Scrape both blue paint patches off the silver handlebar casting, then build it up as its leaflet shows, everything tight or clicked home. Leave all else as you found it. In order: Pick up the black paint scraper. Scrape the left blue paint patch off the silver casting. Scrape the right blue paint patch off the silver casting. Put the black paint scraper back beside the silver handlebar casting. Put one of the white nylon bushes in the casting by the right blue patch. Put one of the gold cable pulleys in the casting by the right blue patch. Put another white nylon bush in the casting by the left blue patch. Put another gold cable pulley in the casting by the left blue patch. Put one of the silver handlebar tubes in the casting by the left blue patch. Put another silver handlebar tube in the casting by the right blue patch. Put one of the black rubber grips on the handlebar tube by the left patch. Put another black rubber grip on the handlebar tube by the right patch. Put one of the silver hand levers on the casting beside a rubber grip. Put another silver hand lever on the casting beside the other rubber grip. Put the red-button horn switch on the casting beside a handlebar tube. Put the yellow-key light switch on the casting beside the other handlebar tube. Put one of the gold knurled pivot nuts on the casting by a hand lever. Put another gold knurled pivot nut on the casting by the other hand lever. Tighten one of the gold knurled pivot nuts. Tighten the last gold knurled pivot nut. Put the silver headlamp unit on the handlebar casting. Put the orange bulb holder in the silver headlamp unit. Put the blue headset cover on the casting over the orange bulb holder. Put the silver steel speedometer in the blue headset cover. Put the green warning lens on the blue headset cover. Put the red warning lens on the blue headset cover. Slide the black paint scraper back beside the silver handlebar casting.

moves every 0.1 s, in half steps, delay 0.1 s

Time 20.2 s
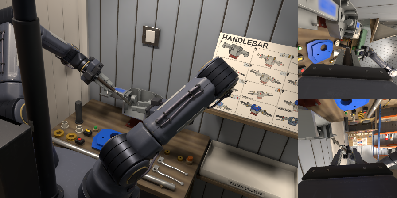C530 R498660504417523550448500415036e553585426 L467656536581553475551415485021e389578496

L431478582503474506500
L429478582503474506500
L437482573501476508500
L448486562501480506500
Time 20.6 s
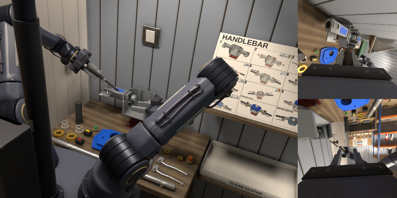C530 R498660504417523550448500415036e553585426 L450651556580559493559419496021e384577494

L465500542501484504500e505504507
L477522523501488504500
L493526507502494502500
hold
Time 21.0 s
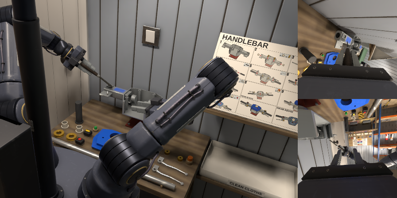C530 R498660504417523550448500415036e553585426 L445654562579561500561421501021e385578495

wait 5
L500498496
hold
L500498498
hold
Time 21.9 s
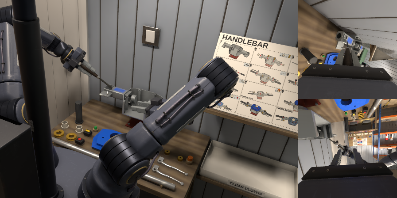C530 R498660504417523550448500415036e553585426 L445655562579561501561421501021e385578496

L500500498
L502508502499500496500
L503516506499500492500
L501524504
L504526500500500496500
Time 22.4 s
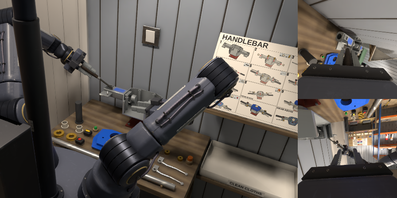C530 R498660504417523550448500415036e553585426 L446657563581559500559419501021e384580498

L515520496
R500500498 L527514495
L537508494
L539508495499500508500
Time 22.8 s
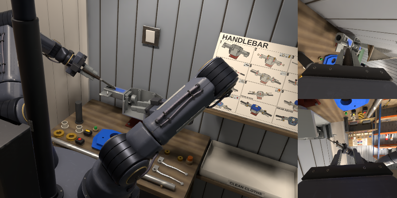C530 R498660504417523550448500415036e553585426 L449659564583555501555417501021e384583500

L537508494
L535508494
L535508494
L531506494
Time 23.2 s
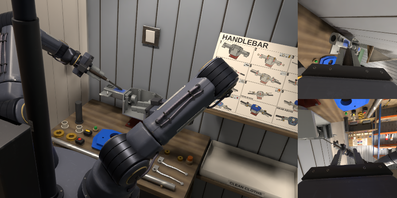C530 R498660504417523550448500415036e553585426 L457659563583555501555417501021e387583501

L500492496
L464480498
L432482500
L419494500
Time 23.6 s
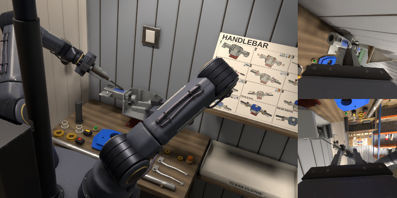C530 R498660504417523550448500415036e553585426 L457658563582558501558418501021e388581500

L445512501
L484524500
L514520498
L531514496
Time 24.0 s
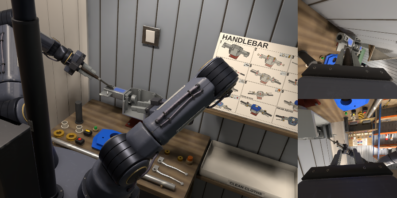C530 R498660504417523551448500415036e553585426 L446659564583556501556417501021e383582499

L539510495
L539508493
L539508497
L538510499
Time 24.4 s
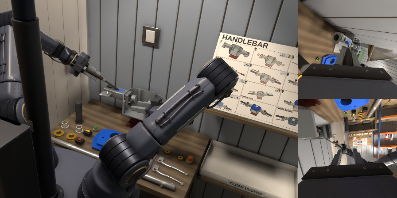C530 R498660504417523550448500415036e553585426 L453659563583556500556417501021e386583501

L540510499
L534506498
L504492499
L468480500
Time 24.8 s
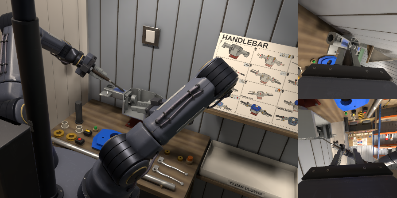C530 R498660504417523550448500415036e553585426 L460659563583556500556417501021e389583502

L434482500
L421494500
L443514501
L484524500
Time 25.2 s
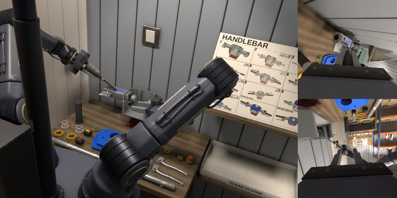C530 R498660504417523551448500415036e553585426 L447657564581558501558419501021e384581499

L514520498
L531512496
L539510495
L539508495
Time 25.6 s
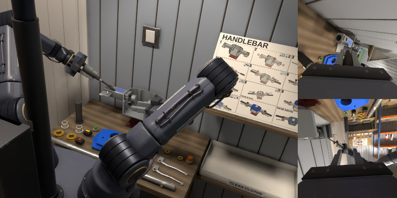C530 R498660504417523550448500415036e553585426 L450659564583556501556417501021e385583500

L537508494
L541508497
L543508497
L534506498
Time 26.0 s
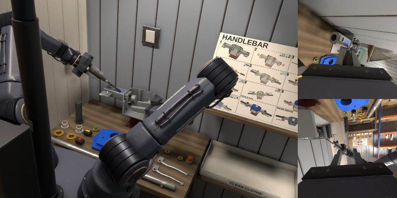C530 R498660504417523550448500415036e553585426 L457659563583556500556417501021e388583501

L504492499
L468480500
L433480502
L419494502
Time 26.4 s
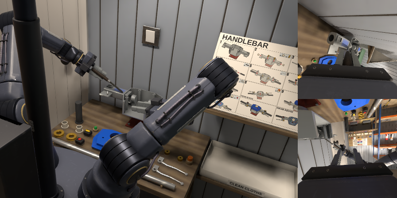C530 R498660504417523550448500415036e553585426 L457658563581558501558419501021e388582500

L445514501
L484524498
L517518496
L531504496
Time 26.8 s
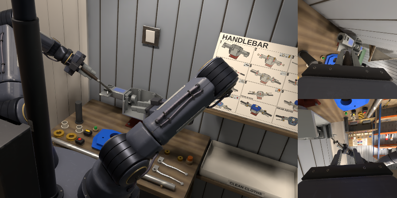C530 R498660504417523551448500415036e553585426 L446661564581558501558419501021e384583500

L535498496e524500505
L537498496
L536498498
L536498498
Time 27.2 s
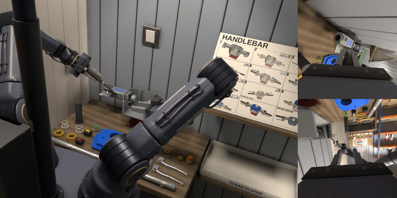C530 R498660504417523550448500415036e553585426 L454661563581558500558419501021e388583501

L536496498
L531494498
L498482498
L462470499
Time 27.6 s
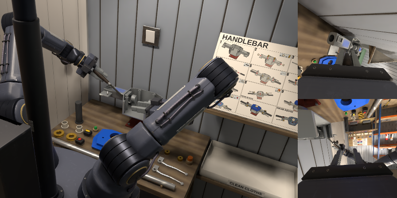C530 R498660504417523550448500415036e553585426 L461660563581558500558419501021e390582500

L431480502
L419498502
L443514501
L484524498
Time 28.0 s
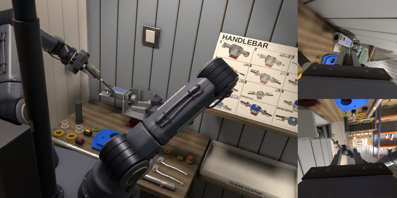C530 R498660504417523550448500415036e553585426 L448657564581558501558419501021e385581498

L517518496
L529508497
L535500496
L537498494
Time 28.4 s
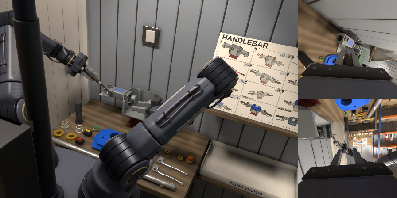C530 R498660504417523550448500415036e553585426 L450661564581558501558419501021e386583500

L535498494
L535496496
L535496496
L533492496
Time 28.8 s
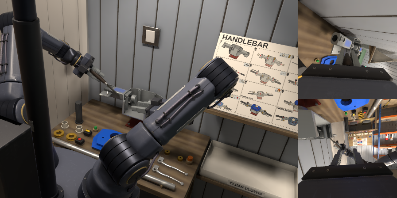C530 R498660504417523550448500415036e553585426 L457661563581558501558419501021e388583501

L514468498
L496446500
L492456499
L496484498
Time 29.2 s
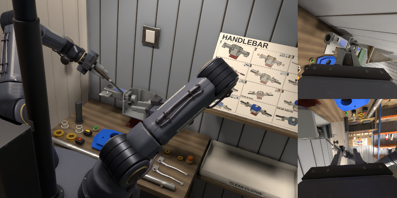C530 R498660504417523550448500415036e553585426 L461655563581558501558419501021e390580499

hold
hold
L498498498
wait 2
L496498498
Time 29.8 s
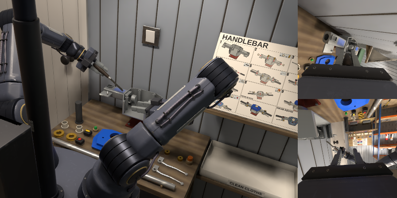C530 R498660504417523550448500415036e553585426 L460653563581558501558419501021e390580498

hold
L498498498
hold
hold
L521502464496504498500
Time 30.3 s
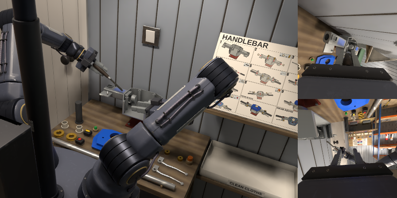C530 R498660504417523550448500415036e553585426 L460653563581558501558419501021e390580498

L541508430493506495500
L551512412491506493500
L554514406489508493500
L554518402489510495500
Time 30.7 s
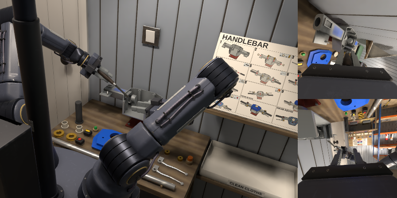C530 R498660504417523550448500415036e553585426 L469655548584554494555416503021e389577496

L554520402491510495500
L554520404490508497500
L554518404490508497500
L552516408490508497500
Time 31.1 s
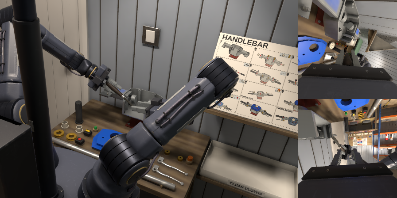C530 R498660504417523550448500415036e553585426 L483660525585551483552415507021e392576495

L542514423490506497500e521504509
L522508454
hold
L498498498
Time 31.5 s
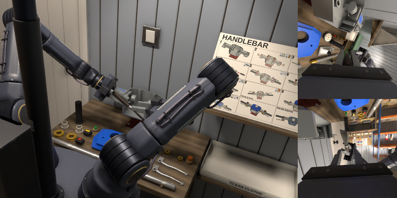C530 R498660504417523550448500415036e553585426 L489663514585549479551415509021e394577496

hold
R496498500
R485502508
R472506517500498502500
R465508522498498502500
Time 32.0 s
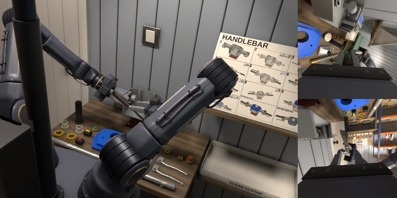C530 R496661505417523550448500414036e553586427 L489663514585549479551415509021e394577496

R467510520498498502500
R476506511
R489502505
hold
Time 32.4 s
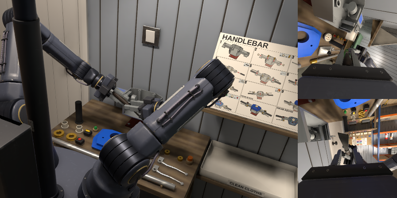C530 R490663509416522549450498414036e552589432 L489663514585549479551415509021e394577496

hold
R498498498500500500464
hold
hold
hold
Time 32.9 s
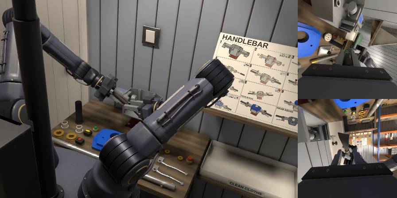C530 R490663509416522549450498414021e552589432 L489663514585549479551415509021e394577496

hold
hold
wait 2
L498498500502500500515
hold
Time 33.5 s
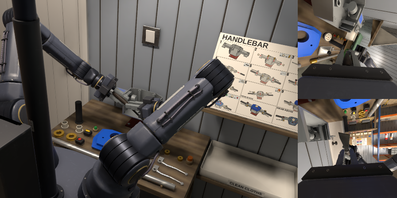C530 R490663509416522549450498414015e552589432 L489663514585549479551415509021e395577496

hold
hold
hold
hold
L499498494502508496500
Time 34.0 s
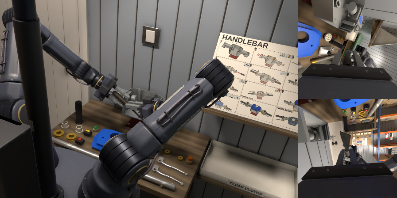C530 R490663509416522549450498414014e552589432 L488663514585549479552415509036e394577496

L499498490507522493500
L497500490511530493500
L495500489513534494500
L496498487513534492500
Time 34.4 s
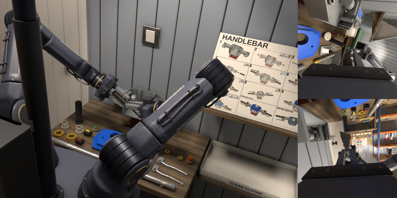C530 R490663509416522549450498414014e552589432 L488662513583547470549413498036e395579498

L496498487513534492500
L495498489509526493500
L499498494504512497500
hold
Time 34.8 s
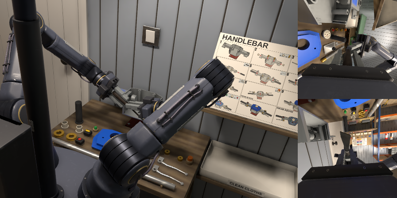C530 R490663509416522549450498414014e552589432 L488662511577546455541411479036e398582501

hold
hold
L498500498483492510500
L498500498465484520500
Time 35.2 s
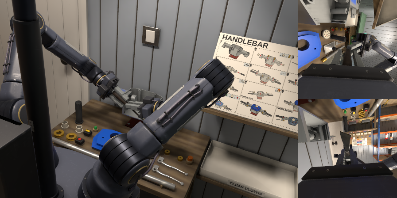C530 R490663509416522549450498414014e552589432 L488662511576546454543411484036e398582502

L498498498461482523500
L498498498463484522464
L498498498476490513500
L498498498491496505500
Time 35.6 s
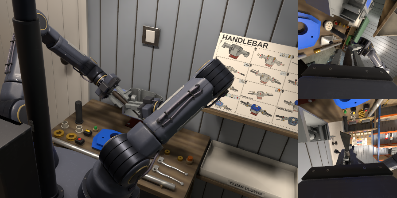C530 R490663509416522549450498414014e552589432 L487662511575545451556418510036e401582502

hold
hold
hold
hold
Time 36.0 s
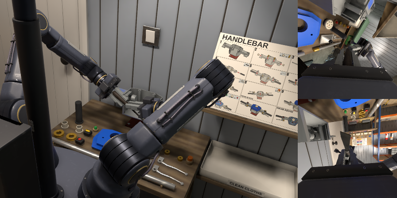C530 R490663509416522549449499414014e552589432 L488662511575544451557419513022e401582501

hold
R500498498498500500522
hold
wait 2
R498498498
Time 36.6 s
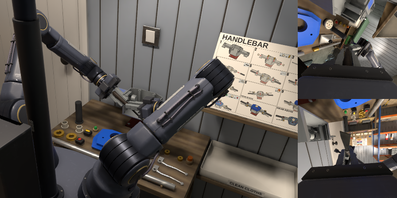C530 R490663509416523549449498414029e552589432 L487662511575545451557419512021e401582502

hold
R507496493
R524492483
R537490474
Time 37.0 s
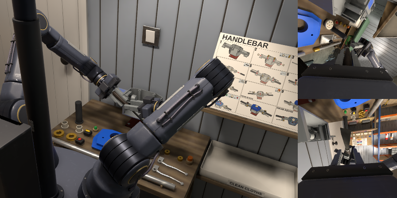C530 R492662509416523549449498414036e552588430 L487662511575545451557419512021e401582502

R540490473
R529492479 L486494514504498500500
R513494492 L464488544510492501500
L445482568514488502500
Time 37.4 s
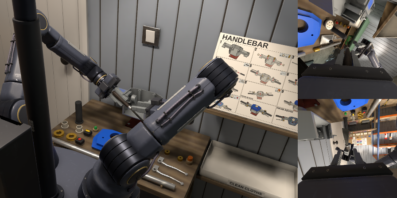C530 R499661504416523549449498414036e553586426 L486662512575545452557419511021e400581501

L436476581516486502500
R498500498 L433476583516484502500
L431478582518484502500
L431478584518484502500
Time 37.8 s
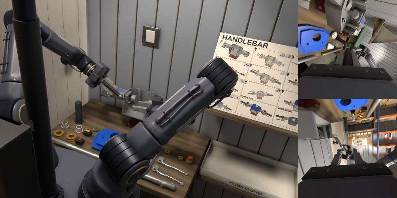C530 R499660504416523549449498414036e553586426 L472657531579552467557418508021e392578497

L431478582518484504500
L431480582520482504500
L431480582520482504500
L436482575518484504500
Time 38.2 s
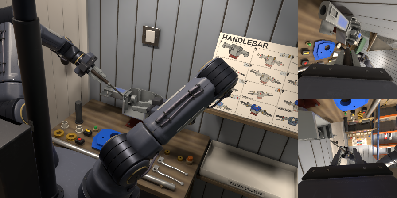C530 R499660504416523549449498414036e553586426 L457653550580558485559419503021e387577495

L446486562516486504500
L465500542512490503500
L479522524508492503500
L491526507504496502500
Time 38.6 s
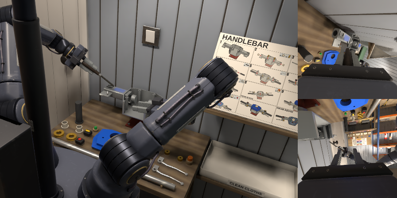C530 R499660504416523549449498414036e553586426 L446652562579561499561421501021e385578496

L496514501
hold
hold
hold
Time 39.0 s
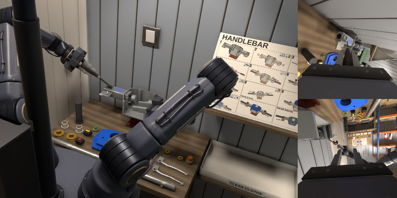C530 R499660504416523549449498414036e553586426 L446655563579562500562421501021e385579497

hold
hold
L502498496
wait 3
L498506500500500496500
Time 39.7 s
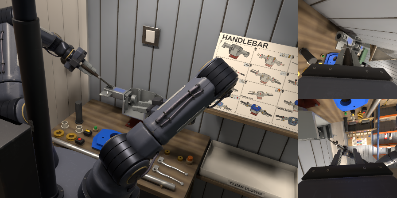C530 R499660504416523549449498414036e553586426 L446655563579562500562421501021e385579496

L498514502501500492500
L500522502
L502526498
L515520496500500500500
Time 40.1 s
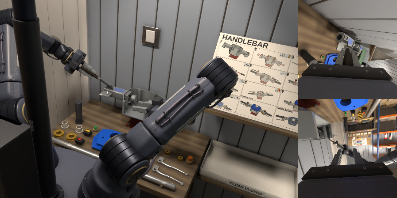C530 R499660504416523549449498414036e553586426 L446658563582558500558418500021e383582499

L529514495e523504509
L537510494
L537508494
L535508494
